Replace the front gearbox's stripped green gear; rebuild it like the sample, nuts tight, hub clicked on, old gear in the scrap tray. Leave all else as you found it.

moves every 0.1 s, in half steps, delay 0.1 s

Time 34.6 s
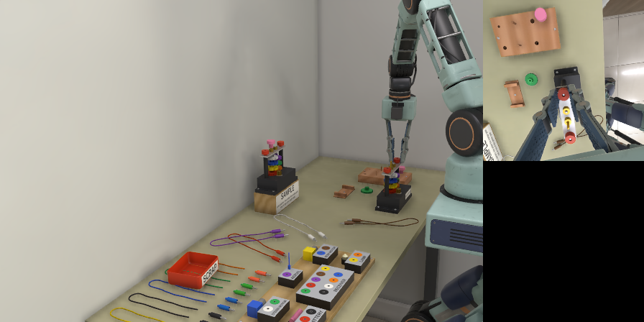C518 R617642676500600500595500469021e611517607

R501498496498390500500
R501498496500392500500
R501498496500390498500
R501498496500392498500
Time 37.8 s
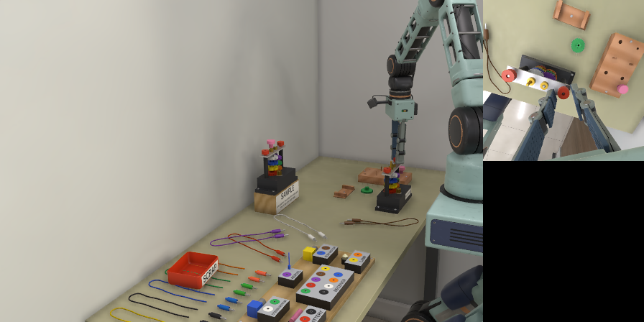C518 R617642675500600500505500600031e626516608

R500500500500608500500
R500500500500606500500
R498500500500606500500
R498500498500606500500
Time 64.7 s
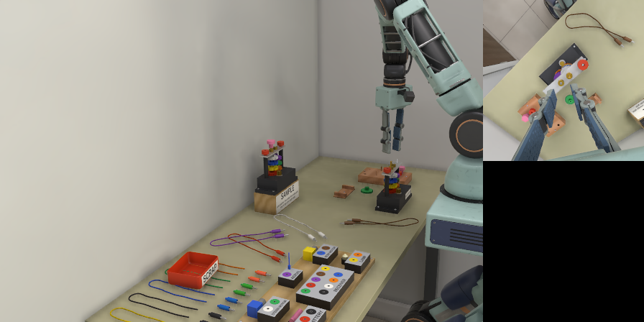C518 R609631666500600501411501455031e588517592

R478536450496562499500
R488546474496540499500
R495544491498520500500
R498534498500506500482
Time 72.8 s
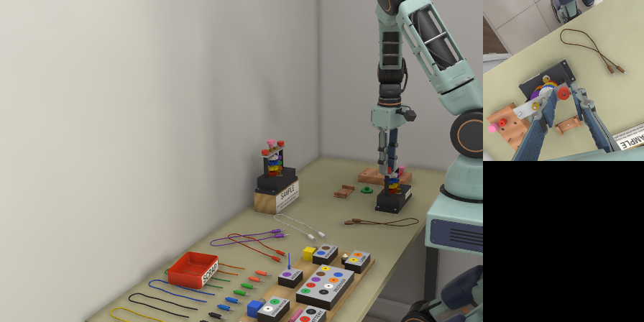C518 R604642654500600500423500436031e589515588

R500500500500606502500
R500502500498592502484
R500500500498520500500
R500500500500440498500
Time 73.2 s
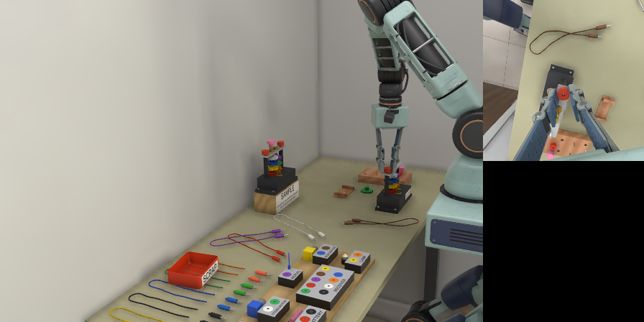C518 R604642654500600500400500507022e580520587

R500500500502402500500
R500500500502396500500
R500500500500396500500
R500498502500396500500
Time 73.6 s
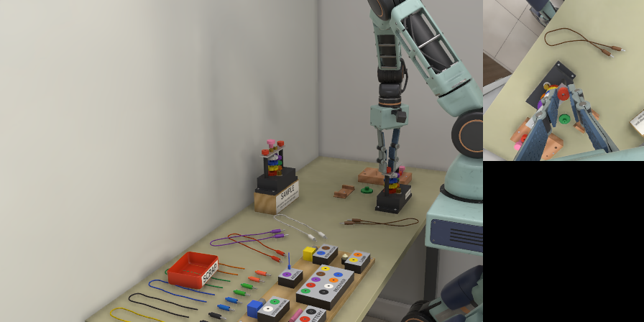C518 R604642654500600500413500450021e587516588

R500498500502398500500
R500496500502398500500
R500496500502398500500
R500494500502396500500
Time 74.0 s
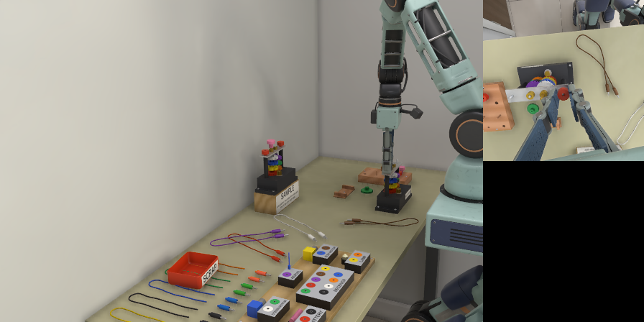C518 R604642654500600500473500404021e595513590

R500494500502398500500
R500494500502398500500
R500494500502398500500
R500494500502396500500
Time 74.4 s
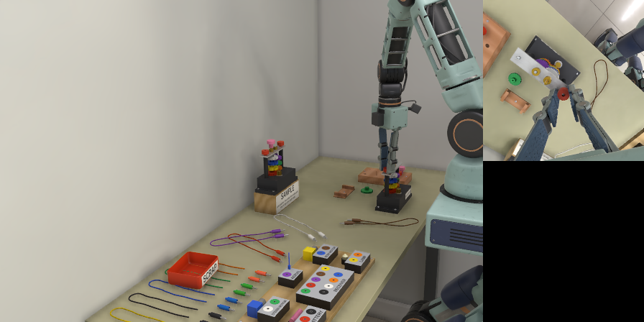C518 R604642654500600500549500413021e602511591

R500494500502396500500
R500494500500398500500
R500494500500398500500
R500494500500396500500
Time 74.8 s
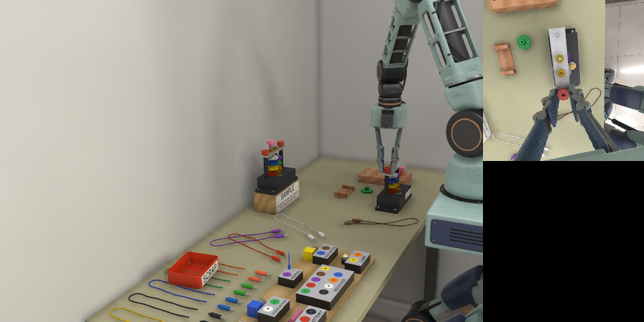C518 R604642654500600500596500472021e607509592

R500494500500396500500
R500494500500398500500
R500494500502398500500
R500494500502396500500
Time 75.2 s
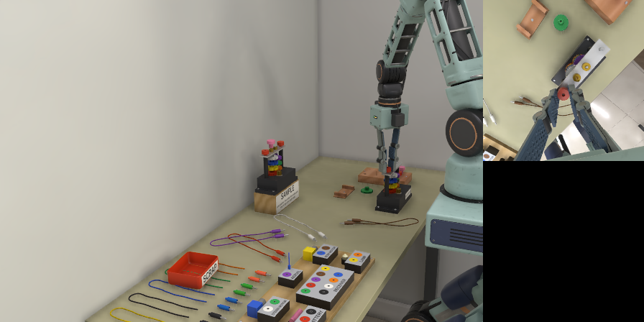C518 R604642654500600499588500548021e612509593

R500494500500396498500
R500494500500398498500
R500494500502398500500
R500494500502400500500
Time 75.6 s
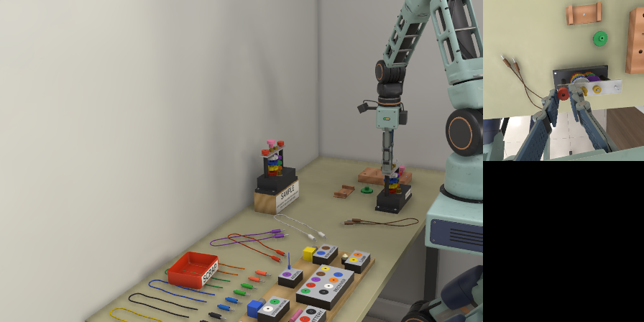C518 R604642654500600499527501596021e616509594

R500494500502398500500
R500494500502398500500
R500494500502396500500
R500494500502398500500
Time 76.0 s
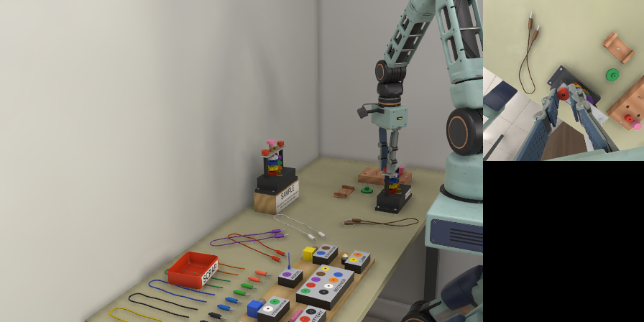C518 R604642654500600499452501588021e620508595

R500494500502398500500
R500496500502398500500
R500496500500398500500
R500496500500404500500
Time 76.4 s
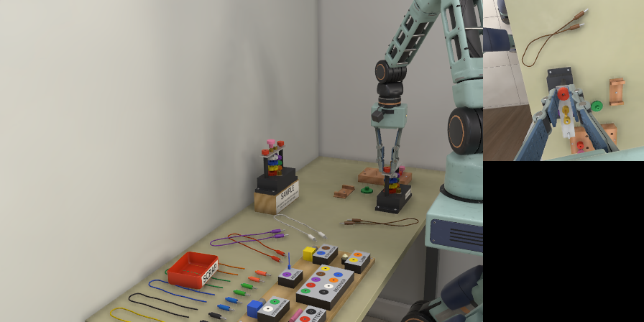C518 R604642654500600500404500529021e624509596

R500496500500438500500
hold
hold
R500496500502500500500
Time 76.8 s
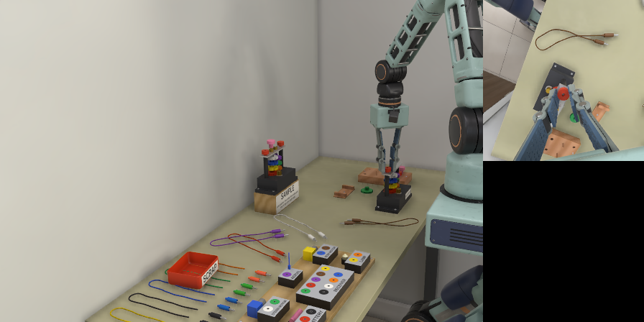C518 R604642654500600499401500483021e627509597

hold
hold
R500500500500500500500
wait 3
R500498500500518500510
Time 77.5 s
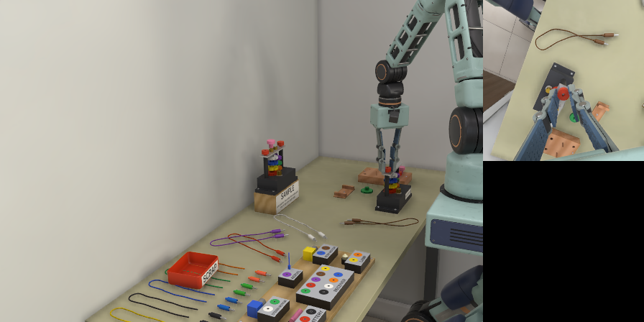C518 R604642654500600500401500483021e627509597

R500496500500540500500
R500496500500570500500
R500500500500594500500
R500500500500606500500
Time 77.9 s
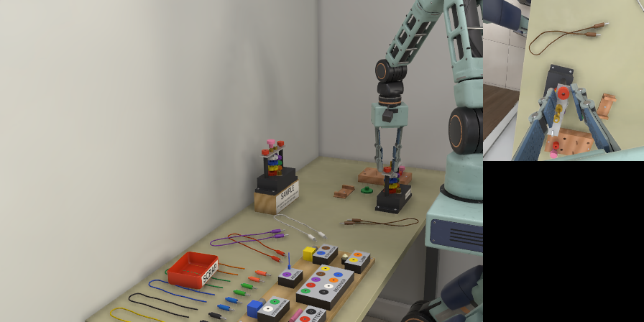C518 R603641654500600500401500513031e625508596

R500500500500606500500
R500500500500608500500
R500500500500606502500
R500500500500606502500
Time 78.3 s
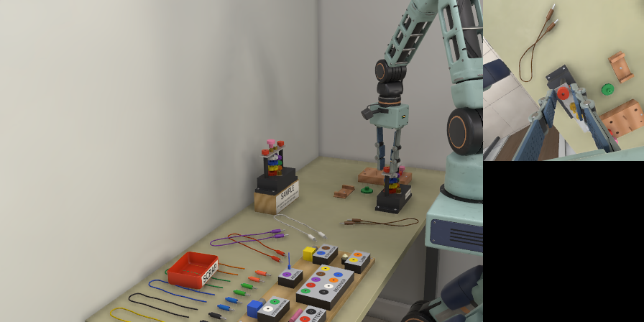C518 R604641654500600500441500581031e621508595

R500500500500608500500
R500500500498608500500
R500500500500606500500
R500500500500606500500
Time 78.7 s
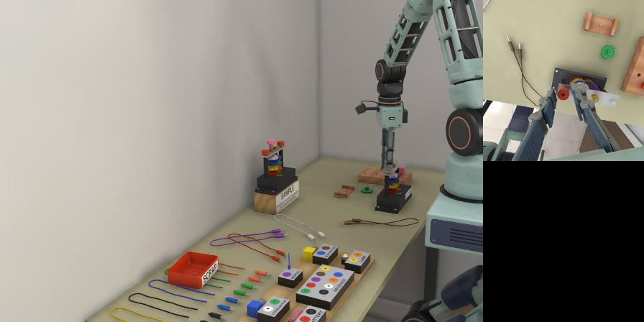C518 R604641654500600500518500598031e617508594

R500500500500606502500
R500500500500608502500
R500502498500608500500
R500502500498606500500
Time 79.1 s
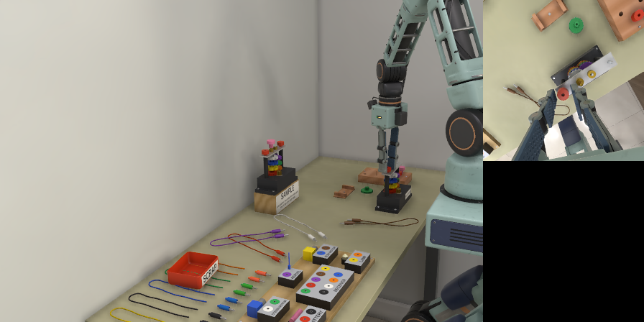C518 R604641654500600500583500555031e613508593

R500500500500604502500
R500500500500606500500
R500500500500608500500
R500500500500608500500
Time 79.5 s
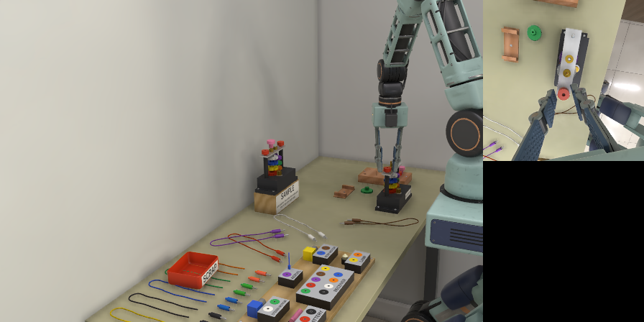C518 R604642654500600500598500478031e608509592

R500500498500606502500
R500502500500604502500
R500502502498604500500
R500500500498606500500
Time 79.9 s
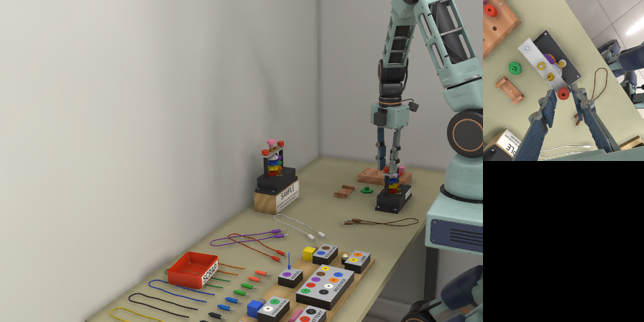C518 R604642654500600500550500414031e603510591

R500500500500606500500
R500500500500606500500
R500500500500606500500e457516491
R500502500500608500500
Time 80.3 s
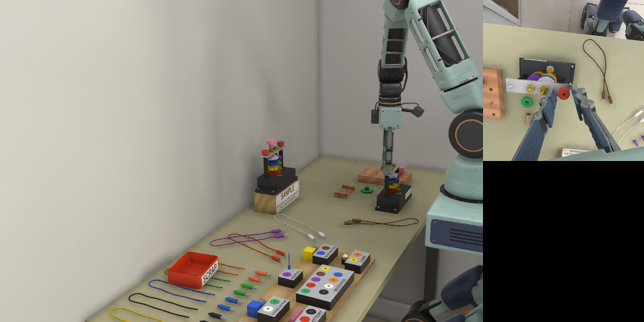C518 R604642654500600500473500404031e596512590

R500502500500608500500
R500500500500608500500
R500500500500606500495
R500502498498606500500
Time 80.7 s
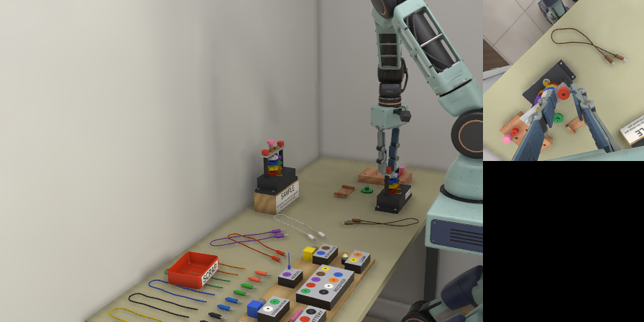C518 R604642654500600500411500454031e586517588

R500502500498592500482
R500500500500518500500
R500500500502440500500
R500500500500404500500
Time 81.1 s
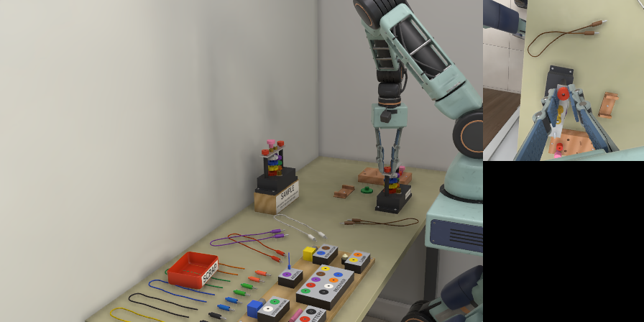C518 R604642654500600500400500504021e579520587

R500498500500396500500
R500498500500396500490
R500498500500396500500
R500496500500398500500
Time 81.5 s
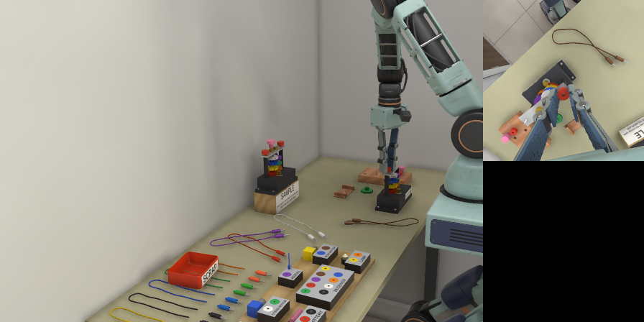C518 R604642654500600500424500435020e588516588

R500496500502396500500
R500494500502396500500
R502494500500398500500
R502494500500396500500
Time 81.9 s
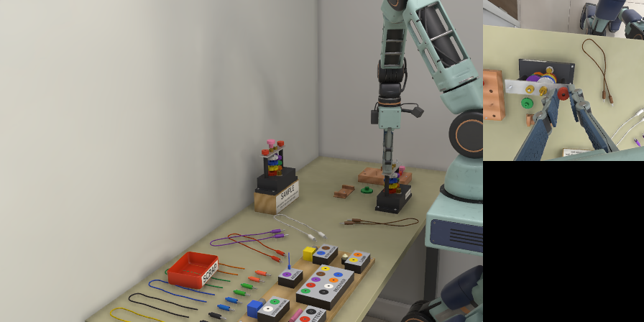C518 R604642654500600500491500400020e596512589

R500494500502398500500
R500494500502396500500
R500494502500400500500
R500494502500400500500
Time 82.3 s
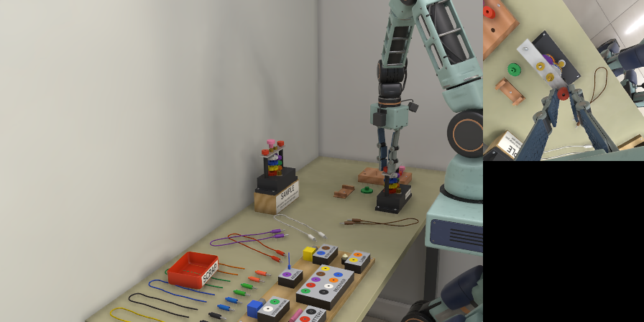C518 R604642654500600500565500424020e603510591

R500494502502398500500
R500494502502398500500
R500494502502396500500
R500494502502398500500
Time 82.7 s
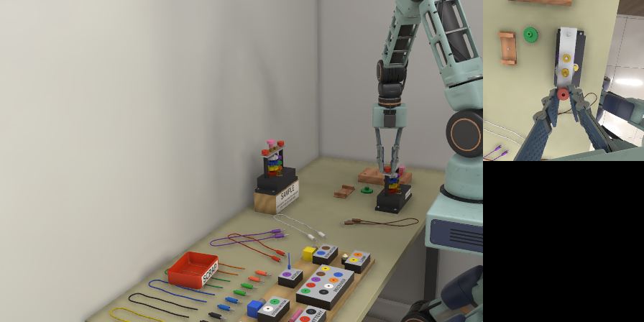C518 R604642654500600500600500491020e608509592

R500494502500398500500
R500494502500396500500
R500494502502396500500
R500494502502398500500
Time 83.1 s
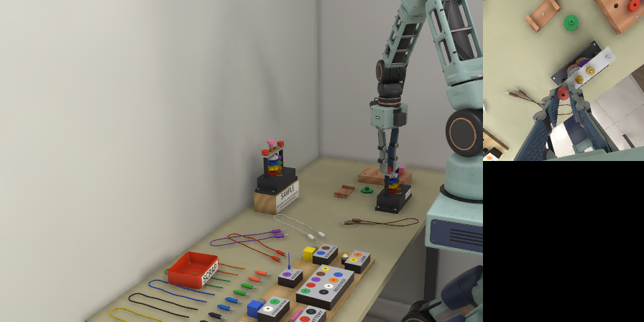C518 R604642654500600499577500564020e613509593

R500494502502398500500
R500494502502396500500
R500494502502398500500
R500494502502398500500
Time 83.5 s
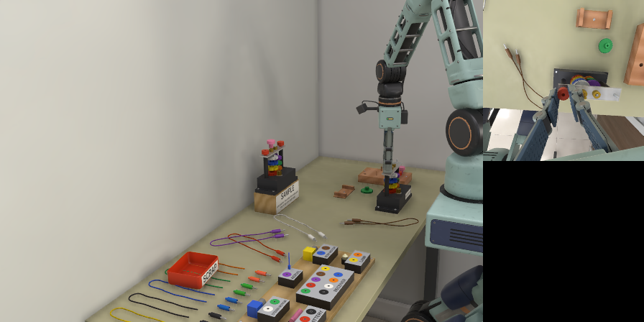C518 R604642654500600499511500599020e617508594

R498494500502396500500
R500494500502398500500
R500494500502396500500
R500494500502400500500
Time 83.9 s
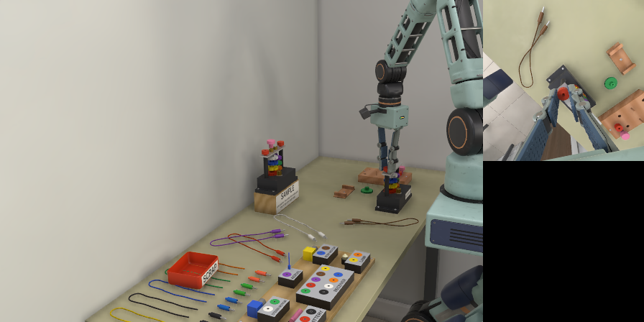C518 R604642654500600500437500578020e621508595

R500494500500396500500
R500494500500396498500
R500494500502406500500
R500494500500440500500
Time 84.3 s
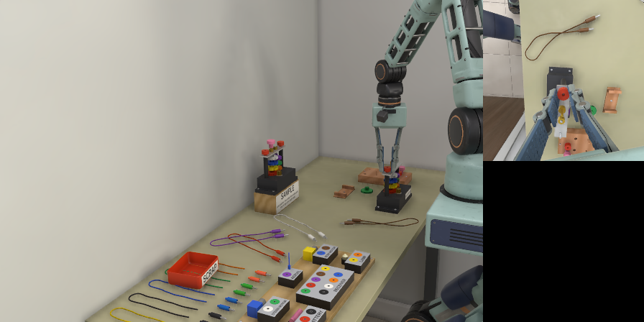C518 R604642654500600500401500511020e625509596

hold
hold
hold
R500500500500500500500
hold
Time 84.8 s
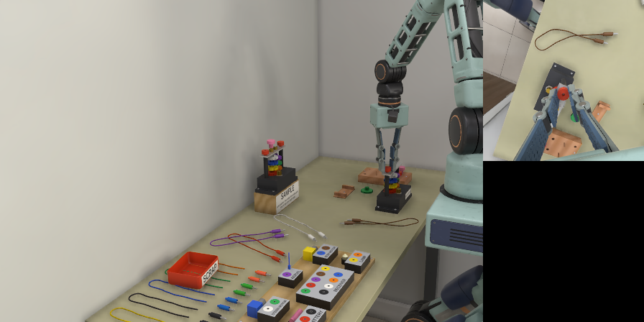C518 R604642654500600500401500485020e627509597

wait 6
R500498500500518500510
R500494500502540500500
R500494500502568500500
R500500498500594500500
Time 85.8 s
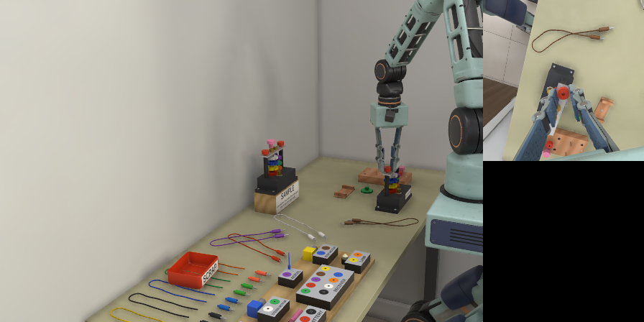C518 R603641654500600500400500499028e626509596

R500502500500604502500
R500500500500606502500
R500498500500604500500
R500500500500604500500
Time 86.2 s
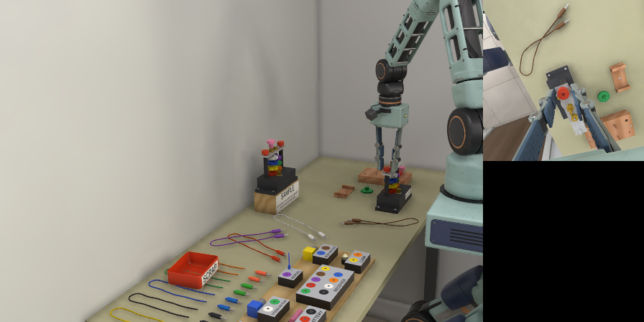C518 R604641654500600500427500568030e622508595

R500500500500606500500
R500500500500608502500
R498500500500608502500
R500500500498608500500
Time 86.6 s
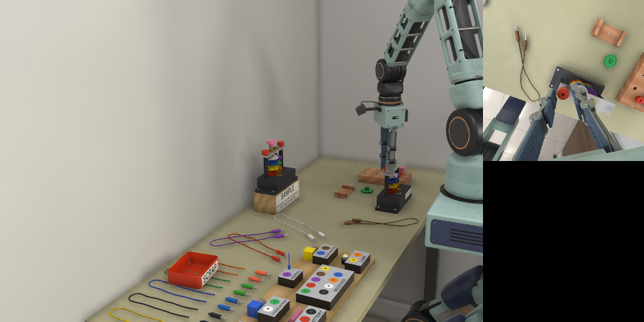C518 R604641654500600500498500600030e618508594

R500500500498606500500
R500500500500606500500
R500502498500604500500
R500502500500606502500
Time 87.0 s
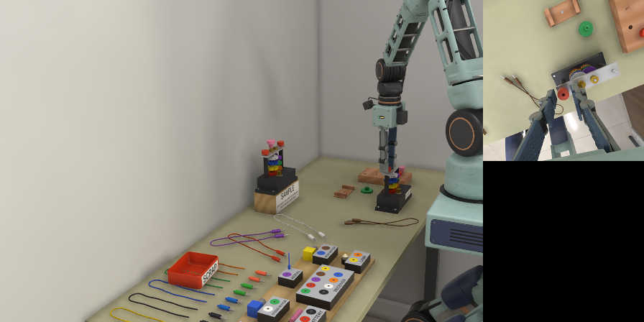C518 R604641654500600500571500570030e614508593

R500500500500606502500
R500500500500606500500
R500500500500606500500
R500500500500604500500
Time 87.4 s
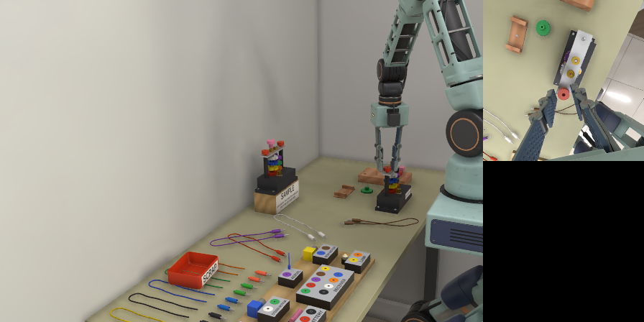C518 R604641654500600500600500496030e609509592

R500500500500604500500
R500500500500608500500
R500500500500608502500
R500502500500606502500
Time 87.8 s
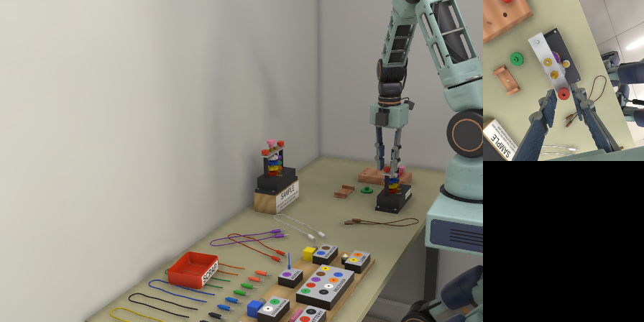C518 R604641654500600500566500425030e604510590

R500502500500608500500
R500500500498604500500e461512493
R500500500500604500500
R500502500500606500500
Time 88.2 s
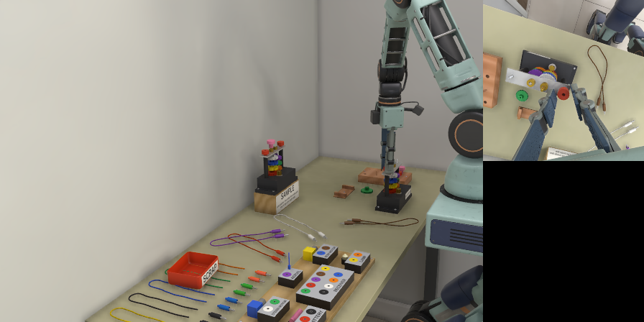C518 R604641654500600500492500400030e597512589

R500502500500604500500
R500500500500606500500
R500500500500606502500
R500500500500604502495
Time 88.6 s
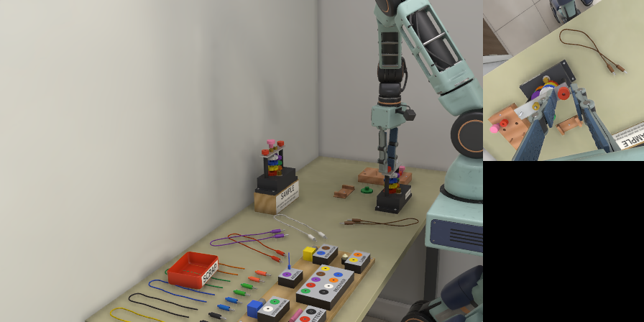C518 R604641654500600500422500438030e588515588

R500502500498608500500
R500502500498590500484
R500500500500518500500
R500500500500440500500
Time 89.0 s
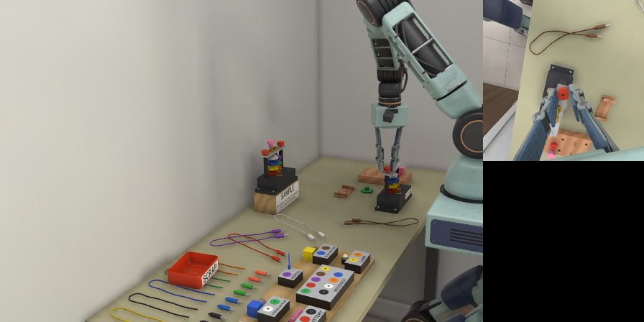C518 R604642654500600500400500509022e579521587

R500500500500404500500
R500500500500398500500
R500498500502396500500
R500498500502396500500
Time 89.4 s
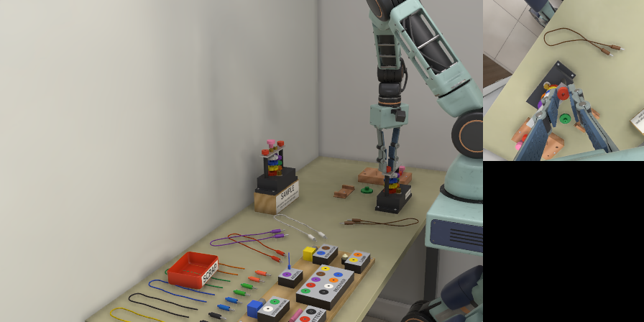C518 R604642654500600499412500452020e586517588

R500496500502396500500
R502496500502398500500
R502494500502396500500
R502494500502396498500
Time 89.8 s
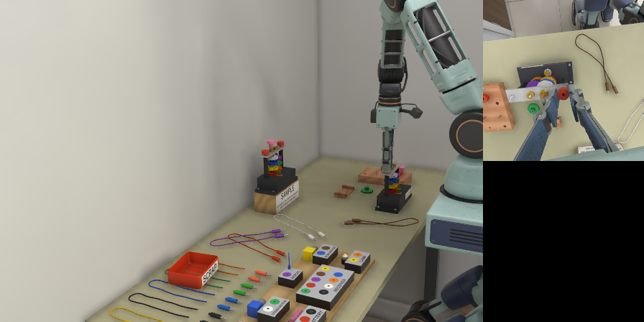C518 R604642654500600500472500404020e595513589

R502494500502396498500
R502494500502400500500
R502494502502398500500
R502494502502398500500
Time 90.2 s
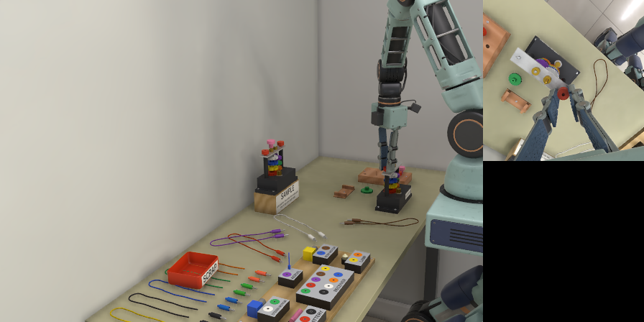C518 R604642654500600500548500412020e601511590

R502494502502400500500
R502494502502398500500
R500494502502396500500
R500494502502398500500
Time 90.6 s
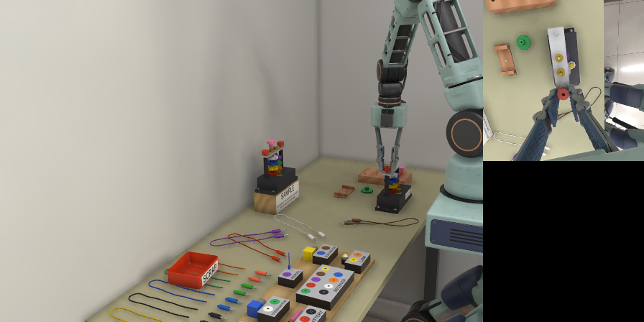C518 R604642654500600499596500471020e607509592

R500494502502398500500
R500494502502396500500
R500500502500400500500
R500500502500398498500
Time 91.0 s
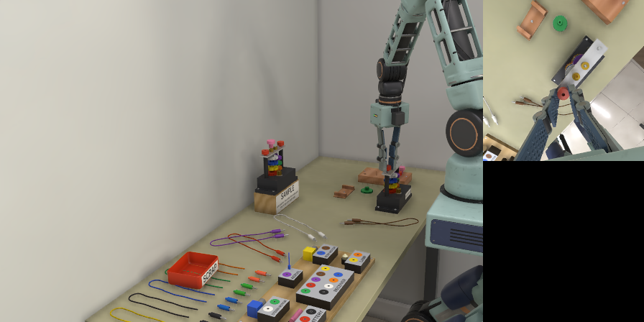C518 R604641654500600500588500547020e612508592

R500500502500396498500
R500500502500396500500
R498500500500398500500
R498500500502396500500
